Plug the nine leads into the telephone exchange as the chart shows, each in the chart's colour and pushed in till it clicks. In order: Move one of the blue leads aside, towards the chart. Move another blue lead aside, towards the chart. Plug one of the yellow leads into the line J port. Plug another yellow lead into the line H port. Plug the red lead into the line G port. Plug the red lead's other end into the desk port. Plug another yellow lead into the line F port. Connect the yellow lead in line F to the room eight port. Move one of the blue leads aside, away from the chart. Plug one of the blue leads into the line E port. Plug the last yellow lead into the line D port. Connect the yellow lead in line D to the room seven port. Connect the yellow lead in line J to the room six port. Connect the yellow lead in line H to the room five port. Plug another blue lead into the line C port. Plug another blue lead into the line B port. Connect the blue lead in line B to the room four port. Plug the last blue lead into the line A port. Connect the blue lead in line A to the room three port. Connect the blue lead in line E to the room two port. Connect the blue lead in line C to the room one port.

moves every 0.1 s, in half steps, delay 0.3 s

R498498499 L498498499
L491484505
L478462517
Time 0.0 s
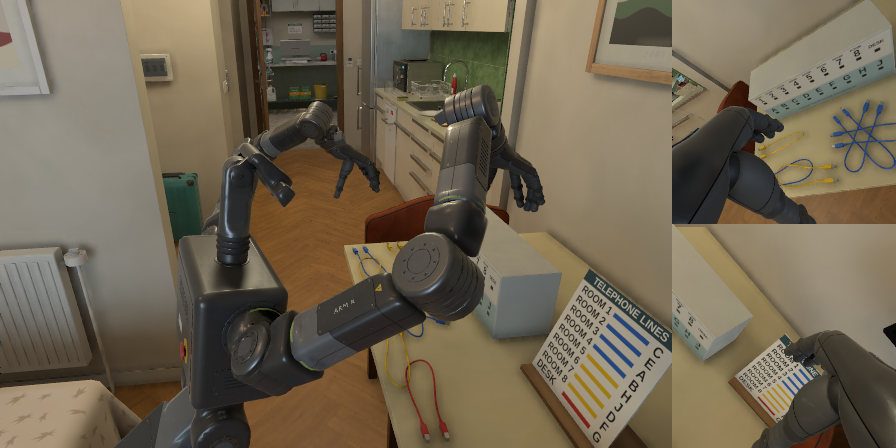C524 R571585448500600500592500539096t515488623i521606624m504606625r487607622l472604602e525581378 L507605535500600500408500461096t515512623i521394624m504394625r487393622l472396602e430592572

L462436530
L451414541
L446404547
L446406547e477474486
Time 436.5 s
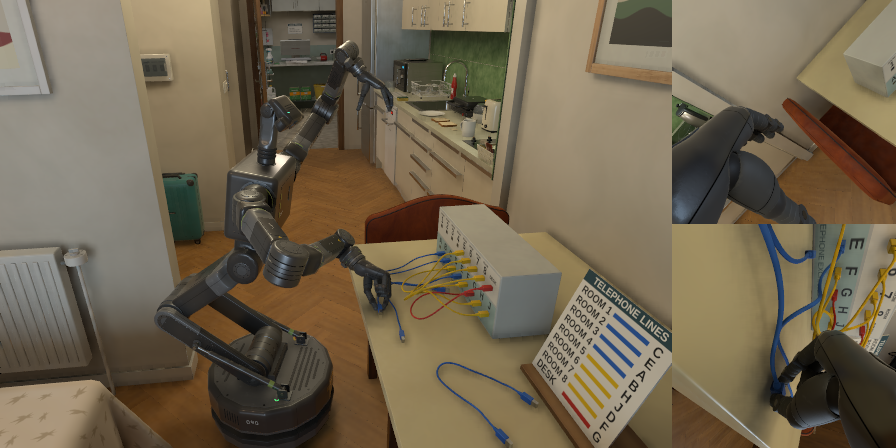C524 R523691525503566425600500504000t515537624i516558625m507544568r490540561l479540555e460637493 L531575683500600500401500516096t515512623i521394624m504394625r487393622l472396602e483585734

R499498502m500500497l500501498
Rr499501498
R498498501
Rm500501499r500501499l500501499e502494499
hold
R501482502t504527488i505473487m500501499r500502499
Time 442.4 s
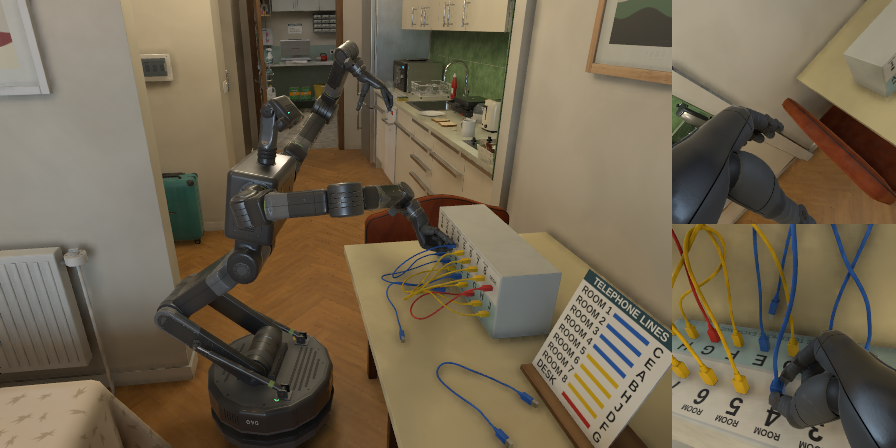C524 R580660560581509442489599500000t517538623i516558625m507545563r490543555l478542551e499611535 L531575683500600500401500516096t515512623i521394624m504394625r487393622l472396602e483585734

R516496499499498502500
R515496500t502535481
hold
hold
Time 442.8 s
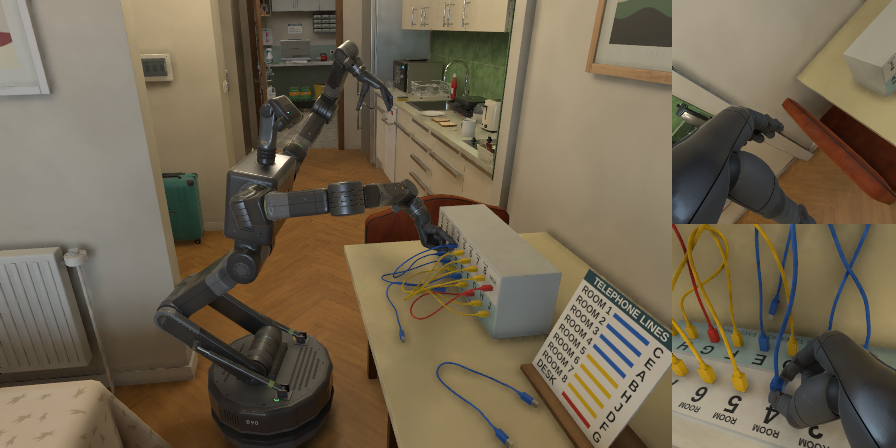C524 R581660561581513442485599500000t518539623i516558625m507545563r490543555l478542551e500611536 L531575683500600500401500516096t515512623i521394624m504394625r487393622l472396602e483585734

R510498499
R506498498t500531484i507464479
R498498499t500529486i507466481
R493498498t500515494i503482493
R494498500t500501500i501500500
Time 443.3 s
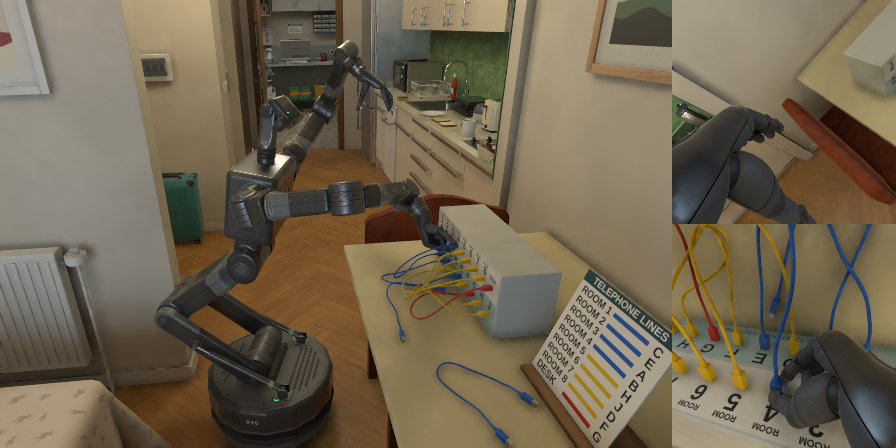C524 R582660561580513442484599500000t518539623i516559625m507545563r490543555l478542551e500612537 L530575683500600500401500516096t515512623i521394624m504394625r487393622l472396602e483585734

Rt501500499i500501500
Rt500500499i499502500
Rt500500499i499502499
Rt500499500i500502500
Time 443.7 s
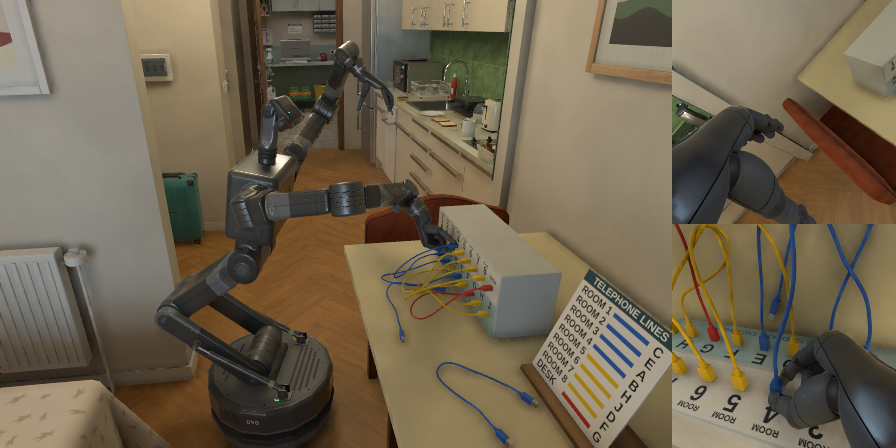C524 R582660561581513443484599500000t518537624i517559626m507545563r490543555l478542551e500611536 L531576683500600500401500516096t515512623i521394624m504394625r487393622l472396602e483585734

Rt499492501i500507500m500499504r500498504l500499503
Rt497490501i499505500
Rt498493501m500499508r500498507l501498506
Rt498497500m500498505l500499503
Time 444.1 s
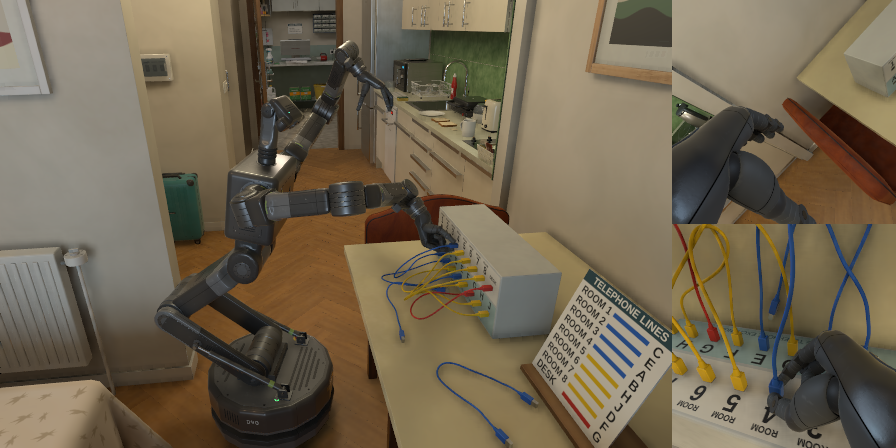C524 R581660561581513443484599500004t518535623i516562625m507545563r490543556l478542551e500611536 L531575683500600500401500516096t515512623i521394624m504394625r487393622l472396602e483585734

Rm500498504r500500504l500500503
Rm499499503r500500502l500500502
R490496503r500500502
R478496511r500500502
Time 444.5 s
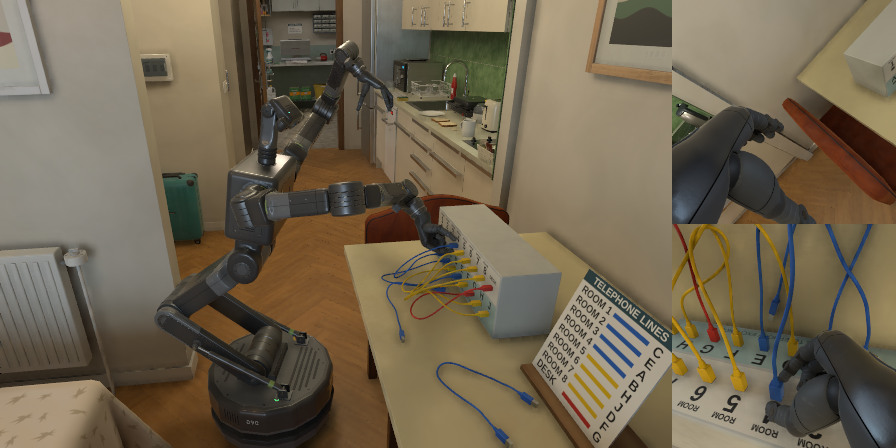C524 R581660561581513443484599500014t516527624i515567625m507543570r490541562l478540556e500611536 L531575683500600500401500516096t515512623i521394624m504394625r487393622l472396602e483585734

R457490517500494500500m500501501l501500501
R431484521500486500500m500501501
R412478512500474500500e461472441
R403474496501460502500m500501501l500499501e438466414
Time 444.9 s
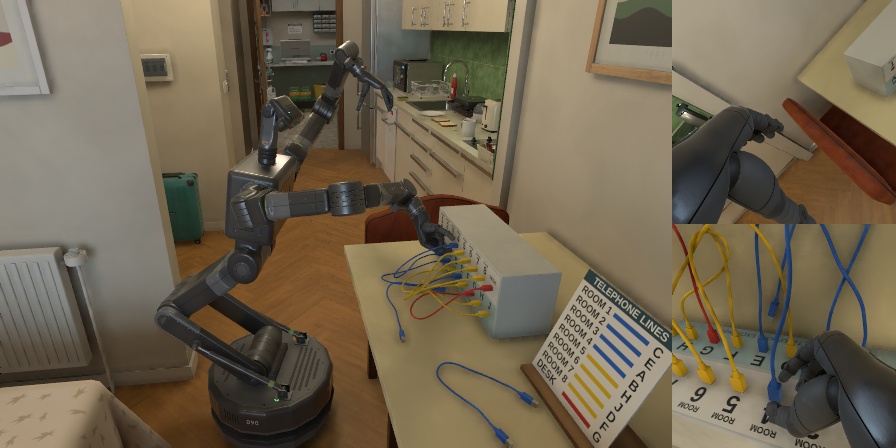C524 R579660562581513443484599500013t515527624i515567625m506542573r490541565l478540558e499611535 L531575683500600500401500516096t515512623i521394624m504394625r487393622l472396602e483585734

R399472483501450502500m500501501r500499500
R399470479500446500500
R411474481500452500500
R429478486500460500500
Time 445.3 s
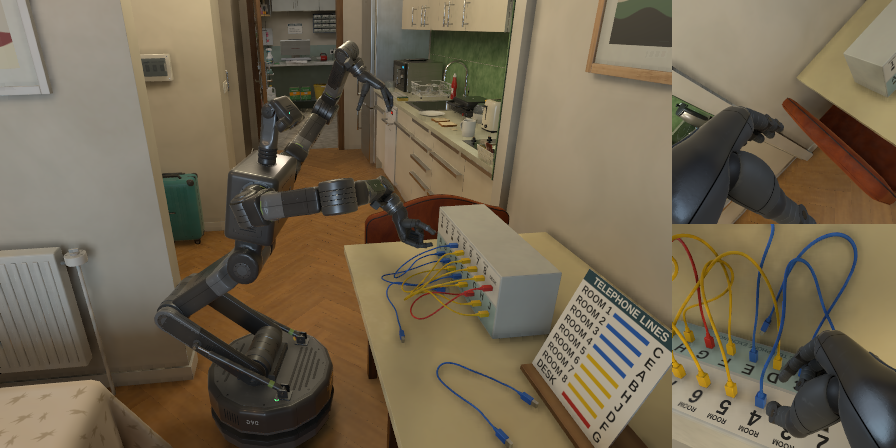C524 R563656565590513459484599497013t515527624i515567625m506543573r490541566l479540559e491605524 L531576683500600500401500516096t515512623i521394624m504394625r487393622l472396602e483585734

R454484493500474500500
R480492498
R496498499500498500500
hold
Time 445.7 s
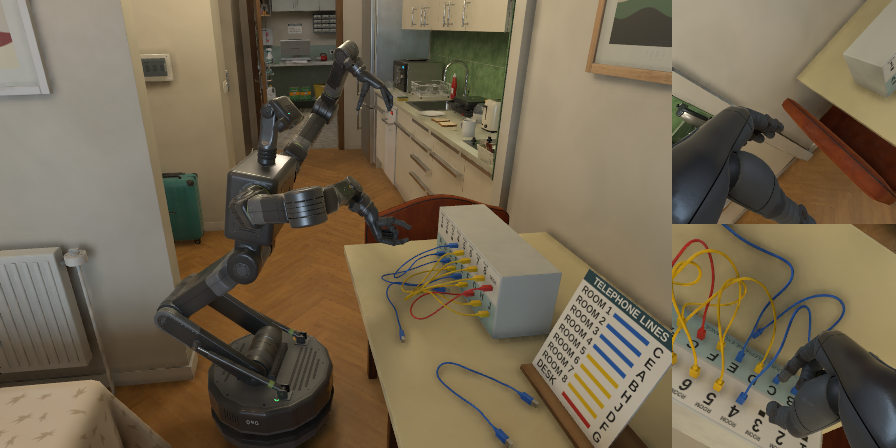C524 R545651563599513493486599492014t515527624i515567625m506543574r490540566l479539560e471605504 L531575683500600500401500516096t515512623i521394624m504394625r487393622l472396602e483585734

R498498501
B502497500
B508489500
B516477500
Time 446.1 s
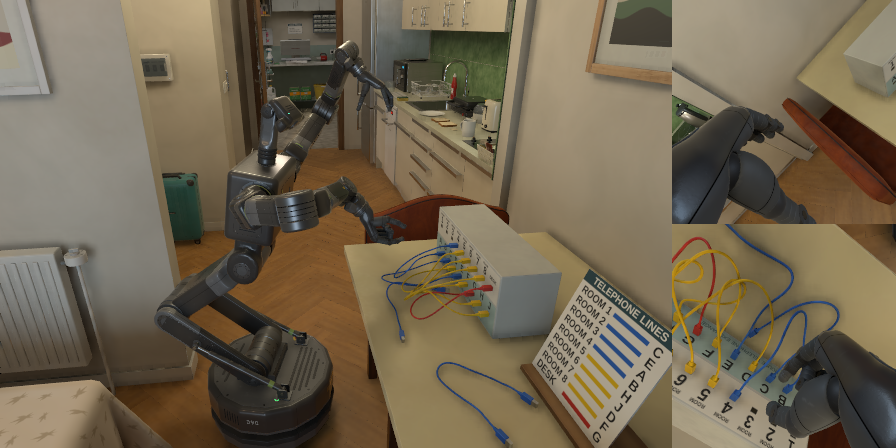C524 R542650563599513497487599491014t515527624i515567625m506543574r490540566l479539560e468605501 L531576683500600500401500516096t515512623i521394624m504394625r487393622l472396602e483585734

B524465499
B530457499
B533452499
B534450499
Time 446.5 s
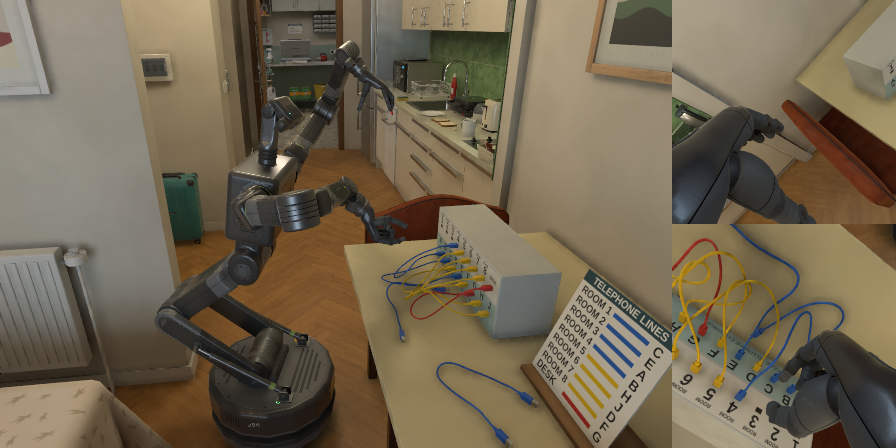C524 R544649559599513497487599490014t515527624i515567625m506543574r490540566l479539560e471605496 L532575680500600499401500516096t515512623i521394624m504394625r487393622l472396602e486585728

B532453499
B529459500
B523467500
B515478500
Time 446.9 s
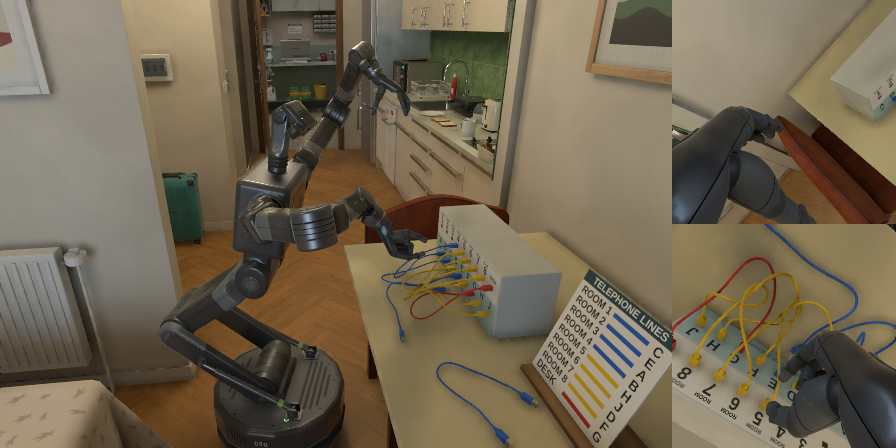C524 R555651535599513497486599491014t515527624i515567625m506543574r490540566l479539560e481605474 L544575655500600500401500516096t515512623i521394624m504394625r487393622l472396602e497585706

B507489499
hold
hold
hold
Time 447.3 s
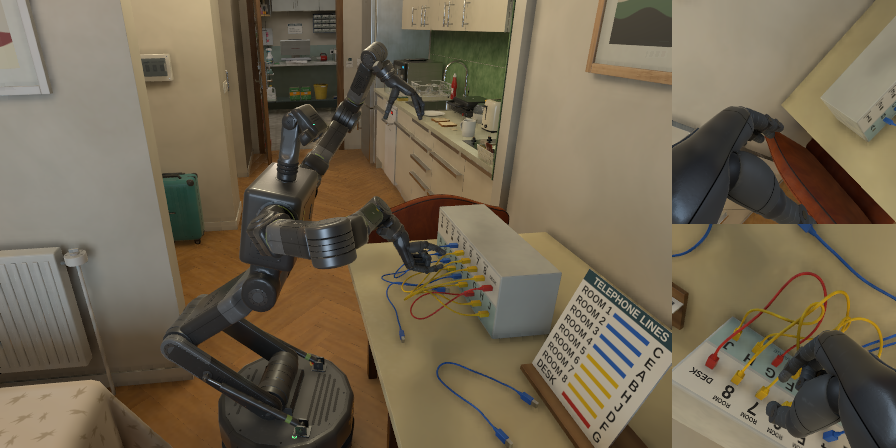C524 R563651518599513497486599492014t515527624i515567625m506543574r490540566l479539560e489605458 L552575638500600500401499516096t515512623i521394624m504394625r487393622l472396602e504585690

hold
hold
hold
hold
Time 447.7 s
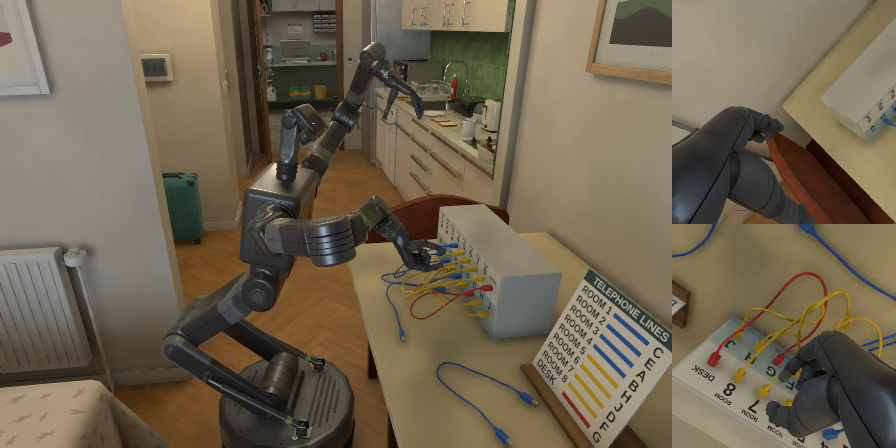C524 R562650519599513497487599491014t515527624i515567625m506543574r490540566l479539560e489605457 L552575639500600500401500516096t515512623i521394624m504394625r487393622l472396602e505585689

hold
hold
R501488483509510501500
R505476461520522504500
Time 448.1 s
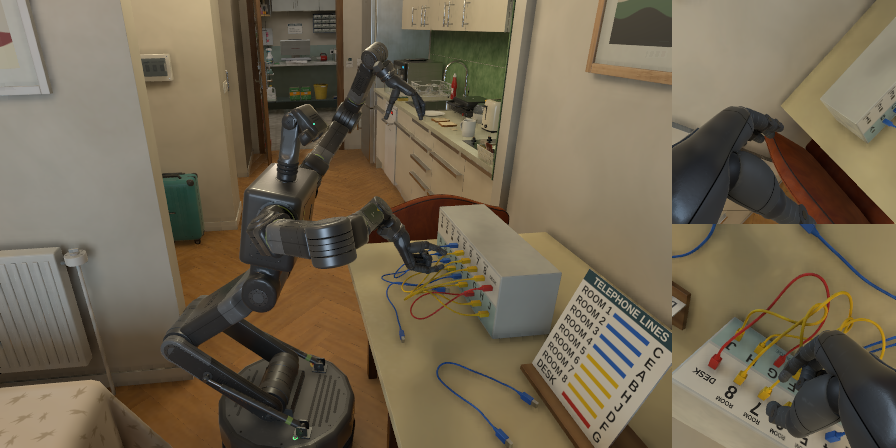C524 R563650518599513497486599491014t515527624i515567625m506543574r490540566l479539560e489605457 L552575638500600500401500516096t515512623i521394624m504394625r487393622l472396602e505585689

R509458441533532504500
R509450428539540505500
R511462421541544504500
R513482421541546504500
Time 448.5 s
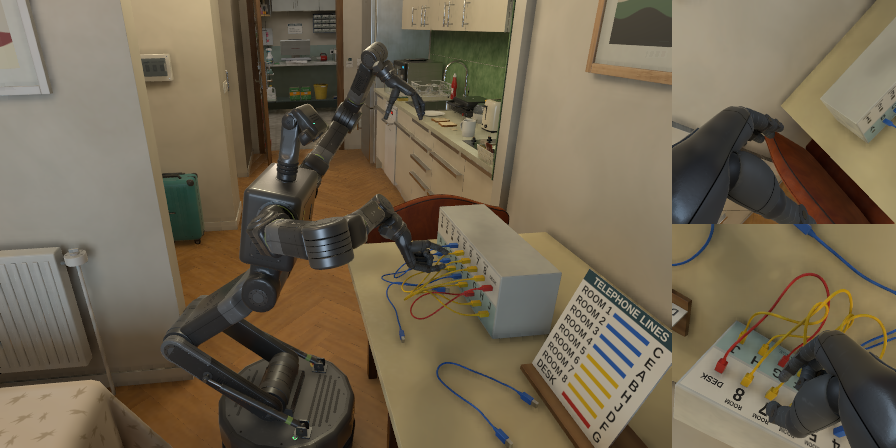C524 R564648514598515490485599499014t515527624i515567625m506543574r490540566l479539560e486605456 L552575639500600500401500516096t515512623i521394624m504394625r487393622l472396602e505585689

R513496422540546502500
R512500423540544502500e472514486
R511502421540546500500e472514486
R510504419540546500500e477516488
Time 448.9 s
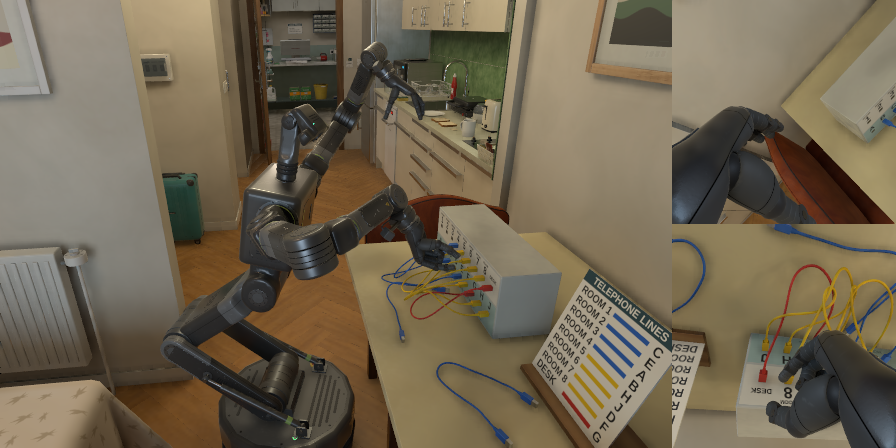C524 R566641497591525466486593533014t515527624i515567625m506543574r490540566l479539560e478608451 L552575638500600500401500516096t515512623i521394624m504394625r487393622l472396602e505585689

R511512421540546500500e482520489
R511520421539546498500e482522489
R509530422537546497500e482520491
R510538419537546497500
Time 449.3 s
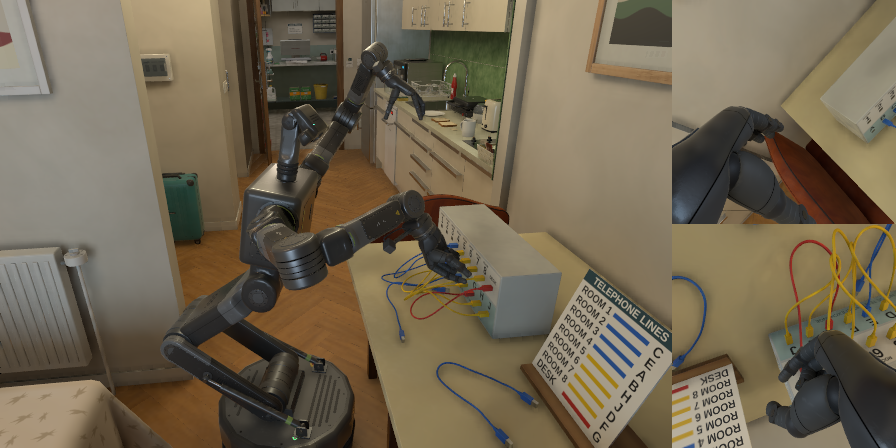C524 R568643480575539447502579561014t515527624i515567625m506543574r490540566l479539560e473611448 L552575638500600500401500516096t515512623i521394624m504394625r487393622l472396602e505585689

R510540419539548496500
R510538419538548494500
R508532420536546493500
R508530418536548493500
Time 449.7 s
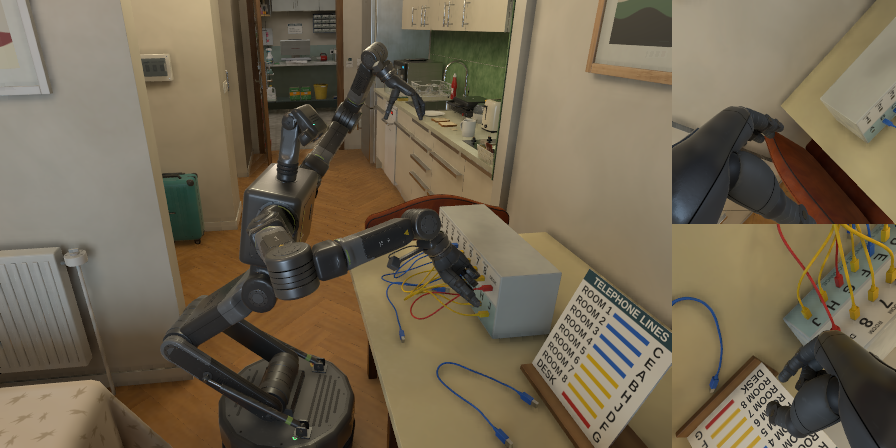C524 R571651460553558438531555577014t515527624i515567625m506543574r490540566l479539560e469617445 L552575638500600500401500516096t515512623i521394624m504394625r487393622l472396602e505585689

R508528418534548494500
R508528418533548492500e502508499
R508530418532550490500e504506501
R505532417532550488500
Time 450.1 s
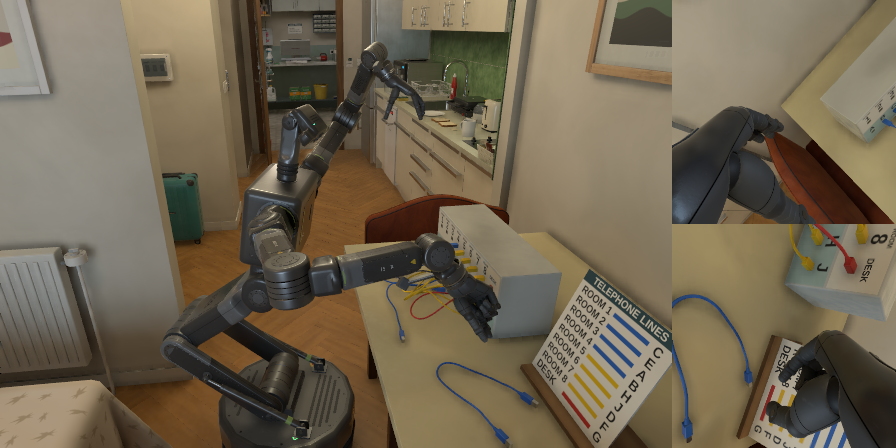C524 R572659444535571440557535574014t515527624i515567625m506543574r490540566l479539560e468620444 L552575638500600500401500516096t515512623i521394624m504394625r487393622l472396602e505585689

R504538419530548489500
R504538425528544489500
R503528442520534492500
R501516462513522494500
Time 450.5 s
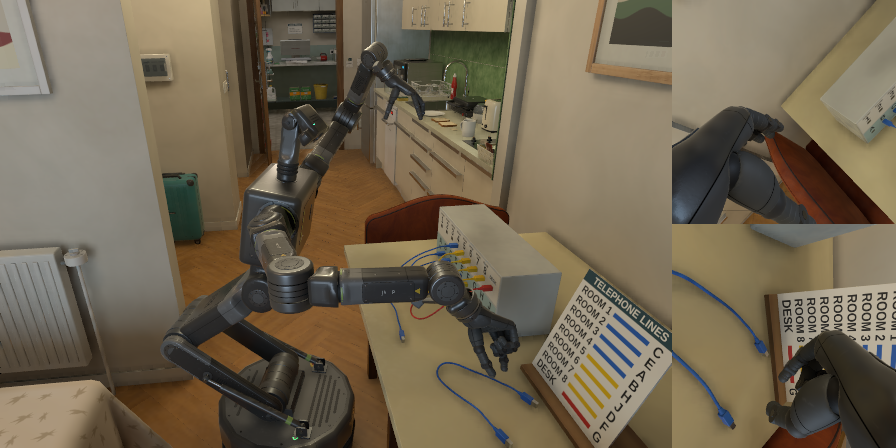C524 R573666426519584449583513554014t515527624i515567625m506543574r490540566l479539560e469623445 L552575638500600500401500516096t515512623i521394624m504394625r487393622l472396602e505585689

R499506484505512496500
hold
hold
hold
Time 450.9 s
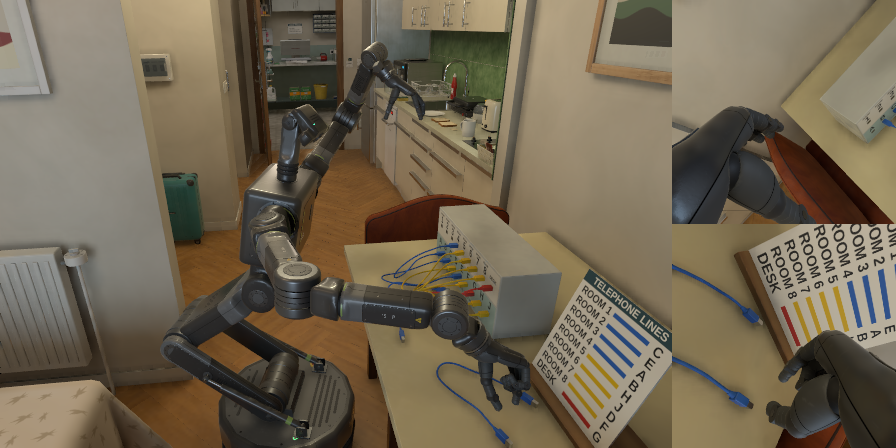C524 R574674413513591460595500531014t515527624i515567625m506543574r490540566l479539560e472626445 L552575638500600500401500516096t515512623i521394624m504394625r487393622l472396602e505585689

hold
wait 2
R499496504
hold
hold
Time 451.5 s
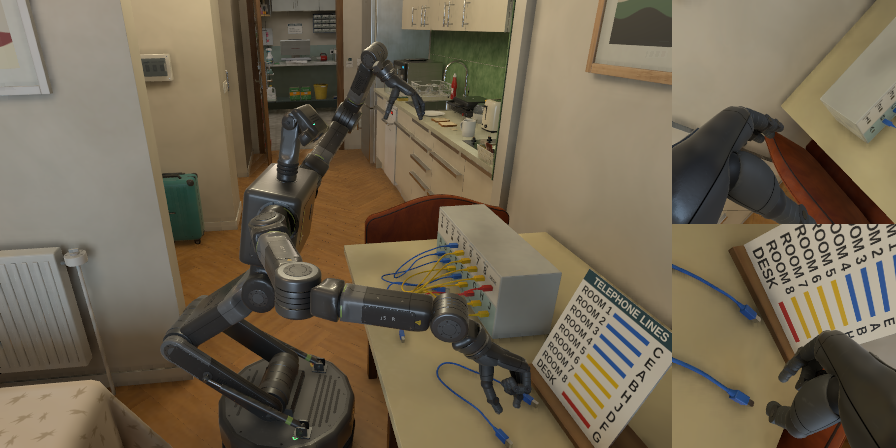C524 R574674413513591460595500530014t515527624i515567625m506543574r490540566l479539560e471626445 L552575638500600500401500516096t515512623i521394624m504394625r487393622l472396602e505585689

hold
R496510499490498495500
R493522498479496492500t500507499i501493499m500500499l500500499
R491532499472492490500t500501500i500498500m500500501l501500500
R491536499467492487500t500504499i500495499m500500501
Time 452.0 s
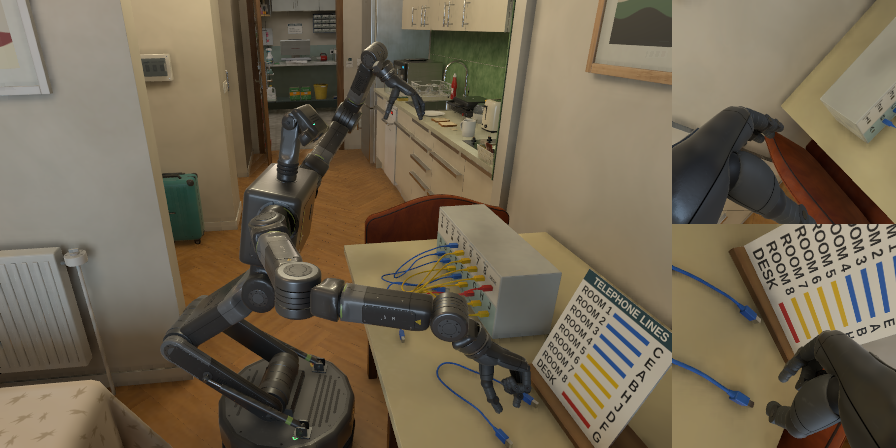C524 R574674413513591460595500530014t515527624i515567625m506543574r490540566l479539560e471626445 L552575638500600500401500516096t515512623i521394624m504394625r487393622l472396602e505585689

R489542499467492487500t501513496i502487496m500500498r500501498l500501498
R492542500469492489500t500501500i500498500m500500499r500501500l500501500
R494540502476492491500t501506499i501494499m500500498r500500499l500500499
R497534503485494492500t499492503i498508503m500500502r500500501l500500501
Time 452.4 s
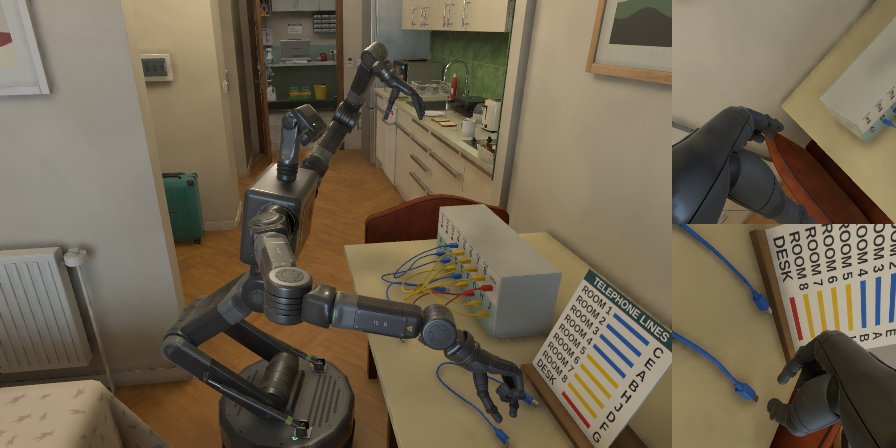C524 R573680412521580444594500534009t515530624i515564625m506543574r490540566l479539559e466629443 L552575638500600500401500516096t515512623i521394624m504394625r487393622l472396602e505585689

R497522503491498497500l500499501e498506501
R497514503495500497500i499507501r500500501e504498501
Re504498501
R498500501i500501500
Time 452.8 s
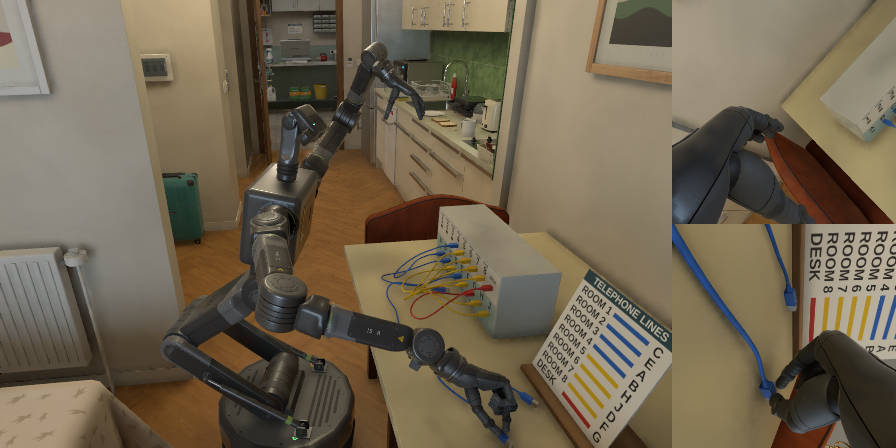C524 R572690411530567432592500540004t515533624i516560625m506543574r490540565l479539559e463632443 L552575638500600500401500516096t515512623i521394624m504394625r487393622l472396602e505585689

hold
Rt500505500i500498500
Rt500507500i500495500
Ri500495500
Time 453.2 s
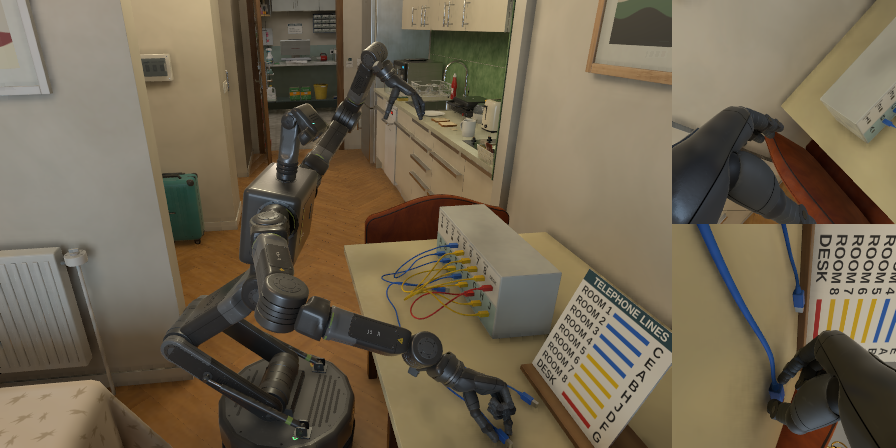C524 R572691412530566431592499540010t515529625i515564625m506544575r490540566l479539560e463632443 L552575638500600500401500516096t515512623i521394624m504394625r487393622l472396602e505585689

Rt500506500i500495500
Rt500502500i500496500
Rt501510496i502490496m500500498r500500499l500500499
Rt503520492i504480492m500500497r500500497l501500497
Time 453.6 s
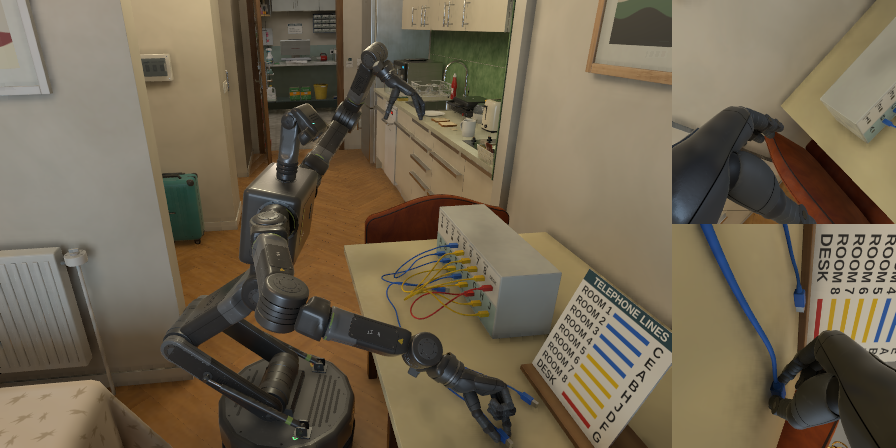C524 R572691411530566431592499540002t515535625i515560626m506543575r490540566l479539560e463632443 L552575638500600500401500516096t515512623i521394624m504394625r487393622l472396602e505585689

Rt503528487i505474487m500500497
Rt503526488i504475488m500500497r500500497l501501497
Rm500500497r500500497l501501497
Rt504525489m500500497
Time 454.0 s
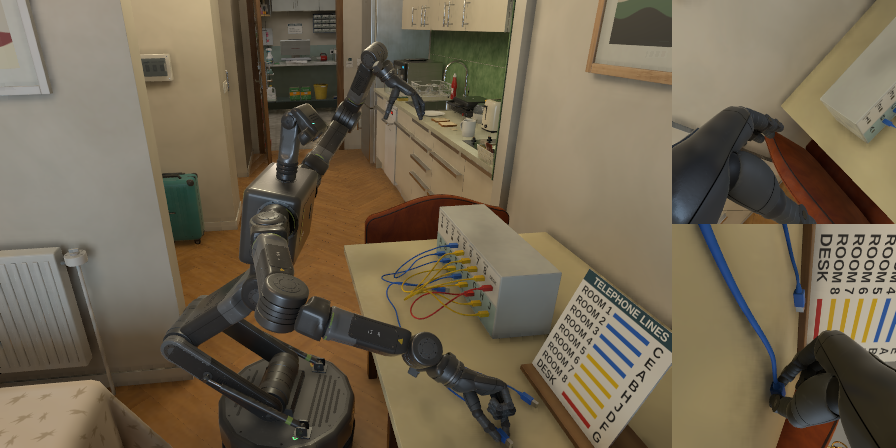C524 R572691411530566431592499540000t515536624i517558625m506544573r490540565l479539558e463632443 L552575638500600500401500516096t515512623i521394624m504394625r487393622l472396602e505585689

Rt505525489m500500497r500500497l500500498
hold
R498490501t505527488i504473487m500500497r500501497l500500498
R498466501
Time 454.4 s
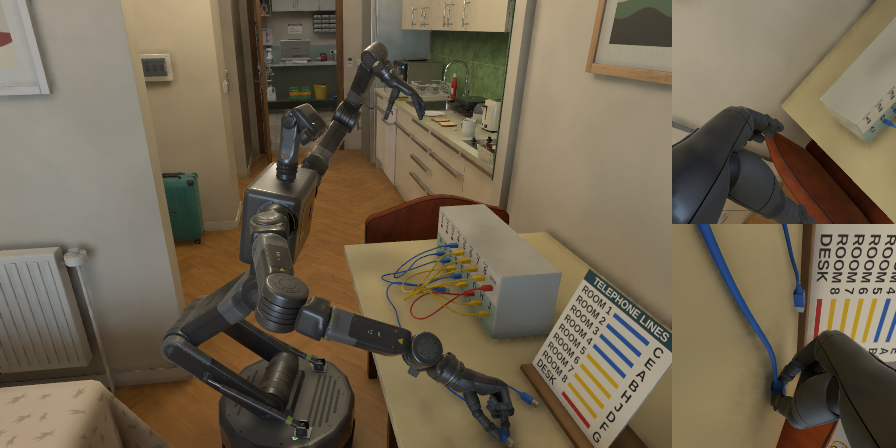C524 R572691411530566431592499540000t514538624i517558625m506544569r490540561l479540554e463632443 L552575638500600500401500516096t515512623i521394624m504394625r487393622l472396602e505585689

R498434501498498501500t505528487i505472486m500500497l500501498
R498400501498494501500m500500497r499501498
R497376503500488500500m500501498
R496366501500480500500m500501498r499501499l500501499
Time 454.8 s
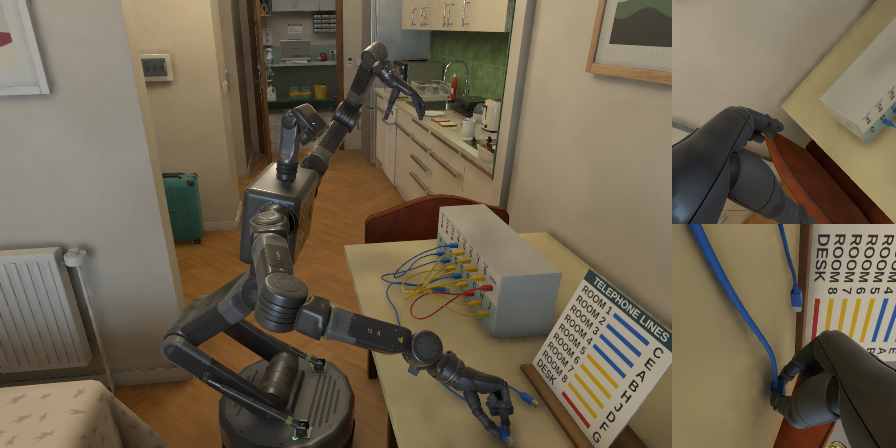C524 R572687411530566431592499540000t514538624i517558625m506544566r491541558l479540552e461630443 L552575638500600500401500516096t515512623i521394624m504394625r487393622l472396602e505585689

R496364499498472501500
R494368500492466494500
R492370500483462486500
R492370500477458480500
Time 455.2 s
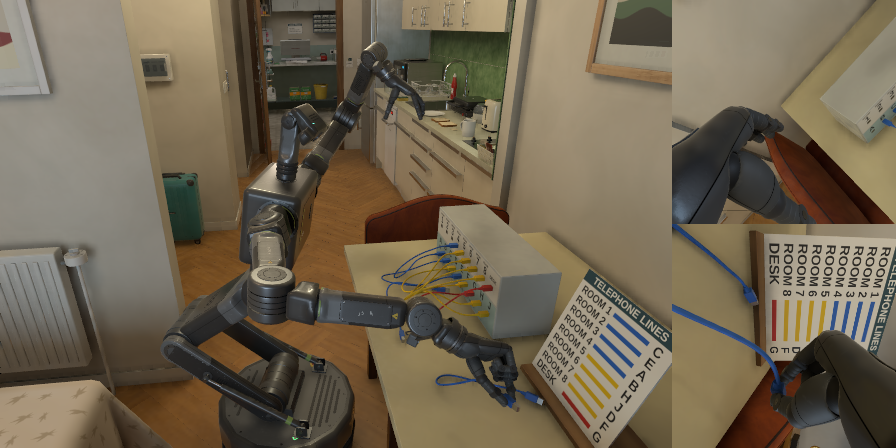C524 R572665411536565433588500547000t514537624i516558625m507545563r490542556l478541551e458626442 L552575638500600500401500516096t515512623i521394624m504394625r487393622l472396602e505585689

R494372500474456477500
R493370498471456475500
R494370500469458476500e520480504
R494370502466462477500e530472508
